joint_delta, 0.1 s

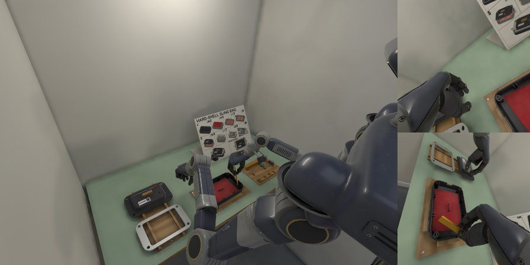R joints 32 30 -55 83 40 -71 -34, 512 -91 900, 1 -8 -100, 57 82 -6, 0, tips 15 39 124, 24 53 125, 6 53 125, -10 42 56, -22 41 51. L joints 35 38 -65 81 15 -65 33, 588 163 915, 1 0 -100, -100 -1 -1, 20, tips 15 -30 124, 24 -64 125, 6 -65 126, -10 -40 66, -21 -39 60. Torso joints 686. Base. Camera 4 522 1623, 69 -49 -53, -57 -82 3

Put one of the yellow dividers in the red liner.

R380586489404606505404500t502516494i498492497m500492496r500500501l500500500 L543546514430578549419501t500500500i500500500m500500500r500500500l501500499 B500500500
